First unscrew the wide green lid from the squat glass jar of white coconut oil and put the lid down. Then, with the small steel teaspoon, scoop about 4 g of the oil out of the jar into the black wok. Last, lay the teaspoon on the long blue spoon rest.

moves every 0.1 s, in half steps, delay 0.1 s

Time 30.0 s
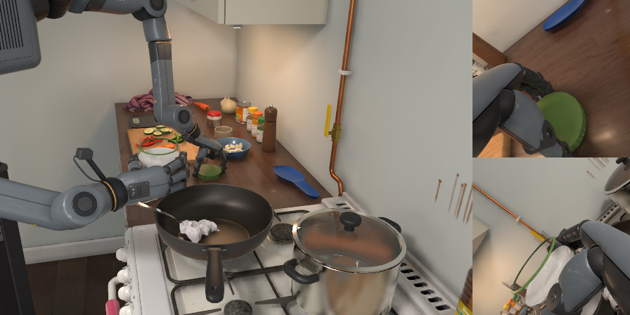C524 R461601467511500599599500489083t516491622i528592625m506590625r483591622e353569404 L481660583500600500410500456078t516507624i527413625m506412625r486457557e432533602

Ri502485500m499484498r498495500
Ri502485500m499485498r498495500
Ri502485500m499485498r498495500
R499494502i502486501m499485498r498495500
Ri502486501m499485499r498495500
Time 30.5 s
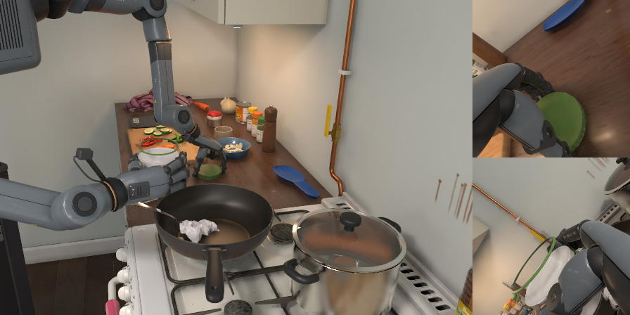C524 R461601467510500599599500490083t516491622i528592625m506590625r483591622e353569404 L481660583500600500410500456078t516507624i527413625m506412625r486457557e432533602

Ri502486501m499485499r498495500
R498498499i502485501m499485499r498495500
Ri502485501m499485498r498495500
Ri502485500m499485498r498495500 L498502499t502478503i500512500m499511499
Ri502485500m499485498r498495500 L500500500t501492502i500505500m500504500
Ri502485501m499485499r498495500 L499494502500500500500t500501500i500499500m500499500
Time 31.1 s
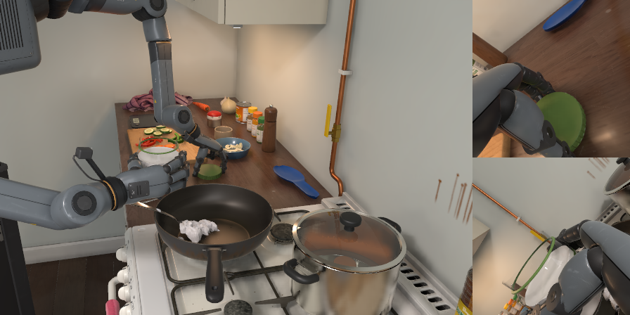C524 R461601467510500599599500490083t516491622i528592625m506590625r483591622e353569404 L481660583500600500410500456078t516507624i527413625m506412625r486457557e432533602

Ri502486501m499485499r498495500 L499474502i500499500m500499500
Ri502485501m499485499r498495500 L500450500t499500500i500498500m500498500
Ri502485500m499485498r498495500 L498424499t500501500i500498500m500498500
Ri502485500m499485498r498495500 L497410500t500503499i501494500m500494500r500501501
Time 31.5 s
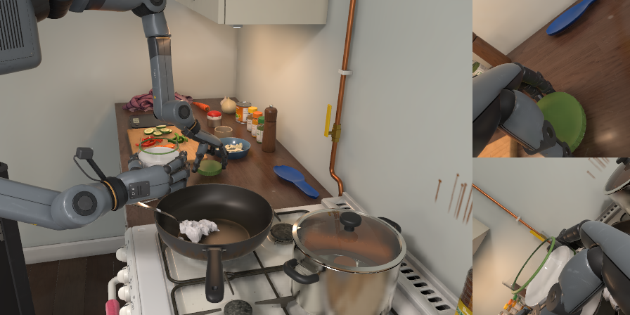C524 R462601467510500599599500490083t516491622i528592625m506590626r483591622e353569404 L482655583500600500410500456083t516510623i527410625m506410625r486457557e431529604

Ri502485500m499485498r498495500 L497438500t501504499i501485499m500483500r500501505
Ri502486501m499485499r498495500 L498478499t501503499r500503507
Ri502486501m499485499r498495500 L500498500t500501500i501492498m500491499r500502507
Ri502486501m499485499r498495500 Li500497499r500501505
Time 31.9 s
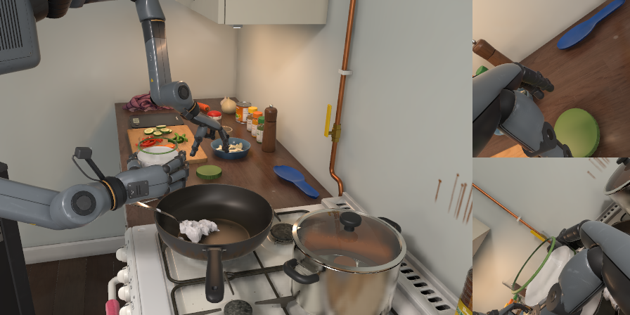C524 R461601467510500599599500490083t516491622i528592625m506590625r483591621e353569404 L481642583500600500410500456096t517513622i529397624m506395625r487459561e427519608

Ri502485501m499485498r498495500
Ri502485501m499485498r498495500 Lm500505500
Ri502485500m499485498r498495500 Lm500529496
Ri502485500m499485498r498495500 Li500501500m500553478
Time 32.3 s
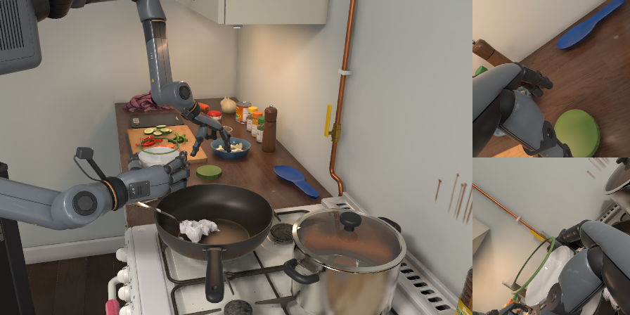C524 R462601467510500599599500490083t516491622i528592625m506590625r483591621e353569404 L481642583500600500410500456096t517513622i529394623m506394625r487460566e427519608

Ri502485501m499485499r498495500 Li500501501m500552461r500500501
Ri502486501m499485499r498495500 Lm500531457
Ri502485501m499485499r498495500
Ri502485500m499485498r498495500 Lm500501490
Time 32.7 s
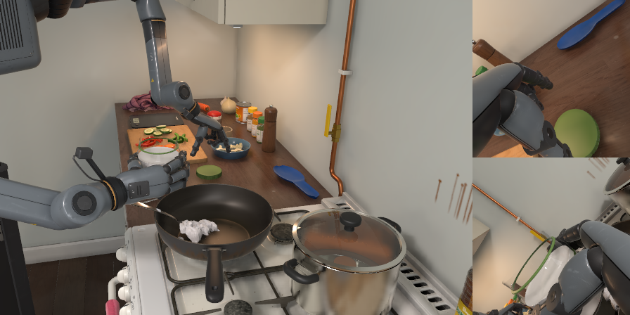C524 R461601467510500599599500490083t516491622i528592625m506590625r483591621e353569404 L481642583500600500410500456072t517513622i529394623m506454587r487460567e427519608

Ri502485500m499485498r498495500 Lm500500497
Ri502485500m499485498r498495500
Ri502486501m499485499r498495500
Ri502486501m499485499r498495500 Le489508509
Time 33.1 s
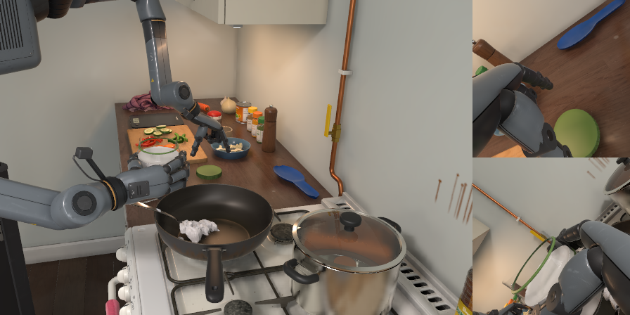C524 R461601467510500599599500490083t516491622i528592625m506590625r483591621e353569404 L481642583500600500410500456071t517513622i529395624m506456576r487460567e427519608

Ri502486501m499485499r498495500 Le482516516
Ri502485501m499485499r498495500
Ri502485501m499485498r498495500 Le484514513
Ri502485500m499485498r498495500
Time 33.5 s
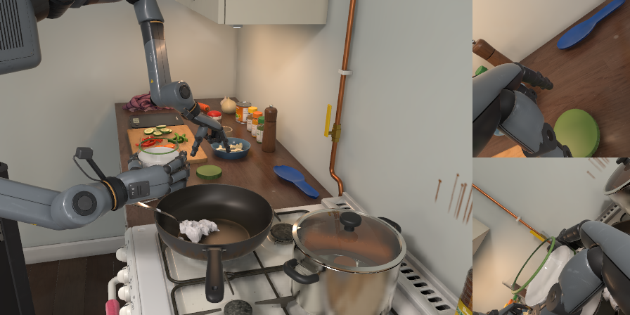C524 R461601467510500599599500490083t516491622i528592625m506590626r483591621e353569404 L481642583500600500410500456071t517513622i529395624m506456575r487460567e424521610

Ri502485500m499485498r498495500e500500500 Le483514511
Ri502485501m499485499r498495500 Le480518515
Ri502486501m499485499r498495500 Le480520515
Ri502485501m499485499r498495500 Le478520513
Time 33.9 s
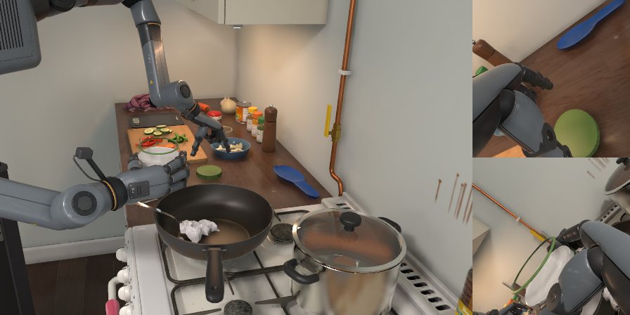C524 R461601467510500599599500490083t516491622i528592625m506590625r483591621e353569404 L481642583500600500410500456071t517513622i529395624m506456575r487460567e420524613

Ri502485500m499485498r498495500 Le478522513
Ri502485500m499485498r498495500 Le476524514
Ri502485500m499485498r498495500 L498500499e473526514
Ri502486501m499485499r498495500 Le470526514
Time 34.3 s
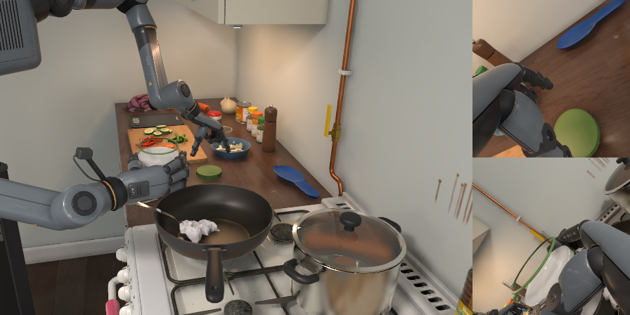C524 R461601467510500599599500490083t516491622i528592625m506590625r483591621e353569404 L481642583500600500410500456071t517513622i529395624m506456575r487460567e415529616

Ri502486501m499485499r498495500 Le468534513
Ri502486501m499485499r498495500 Le463538513
Ri502485501m499485498r498495500 Le460544511
Ri502485501m499485498r498495500 Le453548510
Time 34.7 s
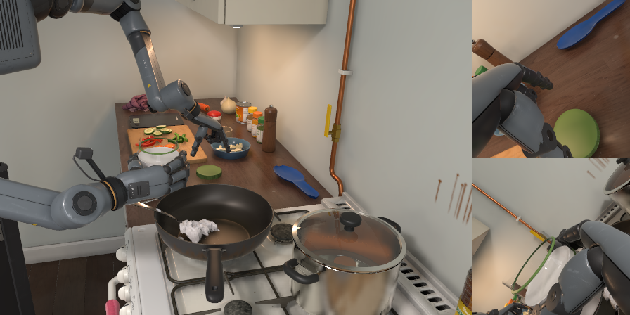C524 R461601467510500599599500490083t516491622i528592625m506590626r483591621e353569404 L481642583500600500410500456071t517513622i529395624m506456575r487460567e408536619

Ri502485500m499485498r498495500 Le449558505
Ri502485501m499485499r498495500 Le446564499
Ri502485501m499485499r498495500 Le443566494
Ri502485501m499485499r498495500 L497500500e443568487
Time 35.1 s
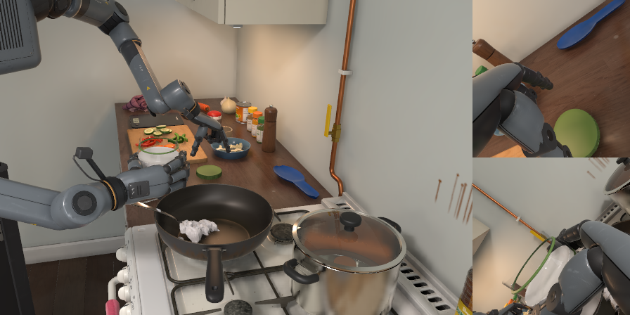C524 R461601467510500599599500490083t516491622i528592625m506590625r483591621e353569404 L481642583500600500410500456071t517513622i529395624m506456575r487460567e397547620

Ri502485500m499485498r498495500 Le445570478
Ri502485500m499485498r498495500 Lt500497501i500502501e446572471
Ri502485500m499485498r498495500 L480494481501484496500t500488502i499510502e448572462
Ri502486501m499485499r498495500 L451486449502458491500t500484500i498516500e453570453
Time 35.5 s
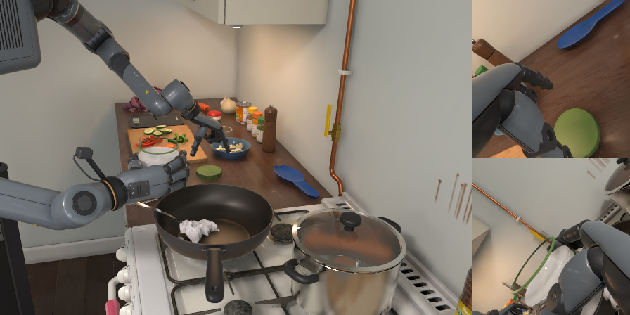C524 R461601467510500599599500490083t516491622i528592625m506590625r483591621e353569404 L481642583500600500410500457070t517512622i529395624m506456575r487460567e385563616

Ri502486501m499485499r498495500 L435478428502442486500t500486497e461570444
Ri502485501m499485499r498495500 L429474420501438483500t500489491i499509493e469570435
Ri502485501m499485498r498495500 L429478420501438483500t500488486i499510487e475568427
Ri502485500m499485498r498495500 L430484418498438483500t500489488i499511486e478564417
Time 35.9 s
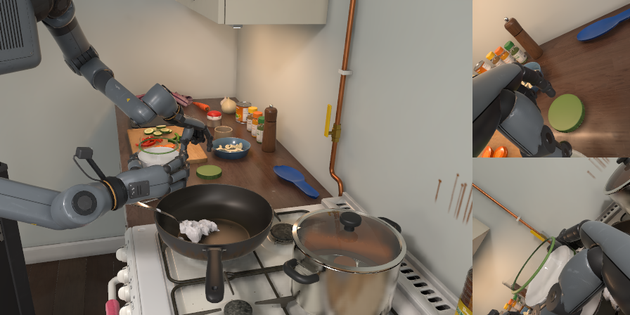C524 R461601467510500599599500490083t516491622i528592625m506590626r483591621e353569404 L469638570509600502433508426043t517494620i527413623m506456575r487460567e376578604

Ri502485500m499485498r498495500 L429490420494438482500t500490493i499510491e478558411
Ri502485501m499485499r498495500 L429496420494438482500t500495499i500501500e476550407
Ri502486501m499485499r498495500 L429498420493440481500t501494498i500506498m500500498r500500499e466544394
Ri502485501m499485499r498495500 L427498418490440481500t501498499i500504499m500500499r500501500e454534386
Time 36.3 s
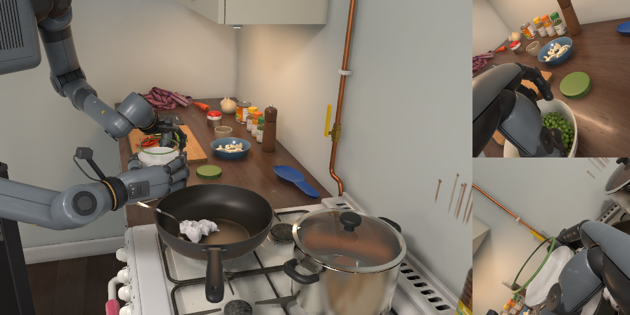C524 R461601467510500599599500490083t516491622i528592625m506590625r483591621e353569404 L454636554520598505475511404024t517481608i527425610m506456575r487460567e370590586

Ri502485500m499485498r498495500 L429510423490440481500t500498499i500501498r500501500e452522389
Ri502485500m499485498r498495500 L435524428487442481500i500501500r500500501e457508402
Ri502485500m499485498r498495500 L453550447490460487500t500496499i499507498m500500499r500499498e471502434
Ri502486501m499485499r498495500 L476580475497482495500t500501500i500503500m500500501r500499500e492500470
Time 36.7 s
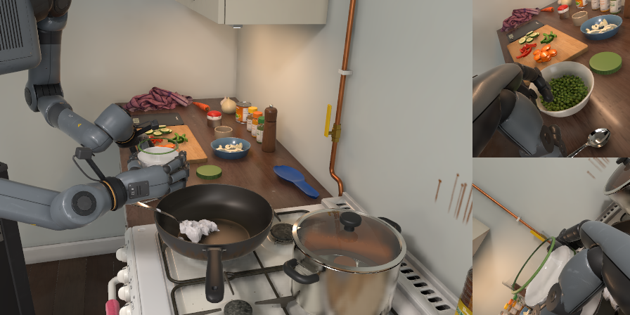C524 R461601467510500599599500490083t516491622i528592625m506590625r483591621e353569404 L440638537531595509520502402020t517478607i526427609m506456574r487460567e360595562

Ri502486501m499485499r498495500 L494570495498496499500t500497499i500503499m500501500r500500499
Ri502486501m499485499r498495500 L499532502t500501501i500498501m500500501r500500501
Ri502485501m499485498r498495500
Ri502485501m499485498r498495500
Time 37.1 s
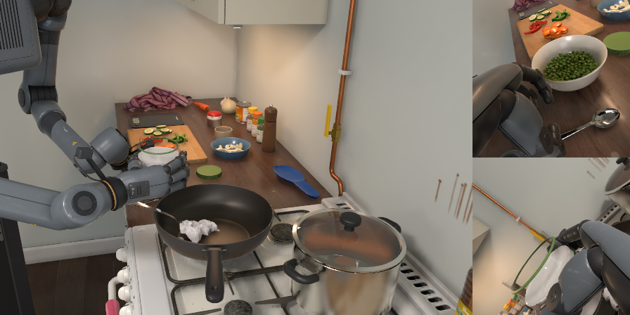C524 R462601467511500599599500489083t516491622i528592625m506590626r483591621e353569404 L437651534533594510528500404015t517476607i526432608m506456574r487460566e359595558

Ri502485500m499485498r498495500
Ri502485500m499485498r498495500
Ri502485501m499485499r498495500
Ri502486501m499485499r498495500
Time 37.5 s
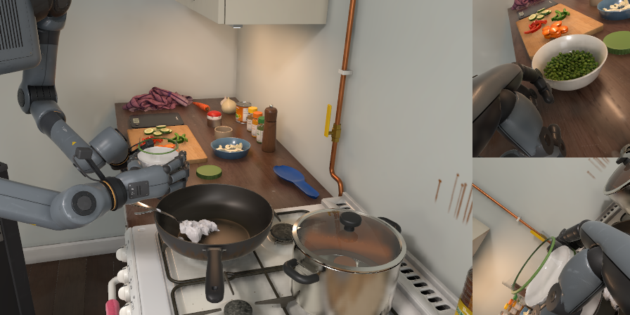C524 R461601467510500599599500490083t516491622i528592625m506590625r483591621e353569404 L436651534533594509528500404017t517477608i526431609m506456575r487459567e359595558

Ri502485501m499485499r498495500
Ri502485500m499485498r498495500 L494504495500504497500
Ri502485500m499485498r498495500 L485512480501516493500
Ri502485500m499485498r498495500 L476518469501526490500
